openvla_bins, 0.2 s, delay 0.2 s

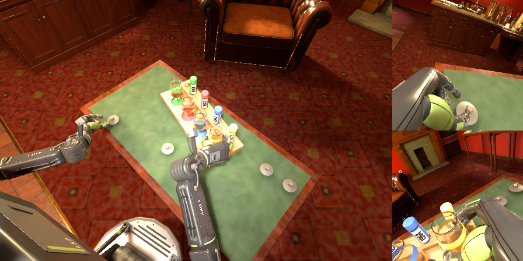R 73 29 757, 0 -35 94, 100 3 1, 47, tips 15 13 125, 24 74 125, 6 76 125, -10 43 56, -22 42 51. L -395 -45 881, 48 -25 84, 81 50 -31, 17, tips 15 -25 125, 15 -70 125, 6 -43 75, -10 -40 66, -22 -39 59. Base. Camera 1578, 1 -53 -85

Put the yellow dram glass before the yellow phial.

128 132 134 128 128 128 86 128 128 128 128 128 128 128 128 128 128 128 128 128 128 128 132 127 137 130 127 127 18 129 127 128 129 129 128 128 128 128 128 128 127 128 129 128 128 128 128
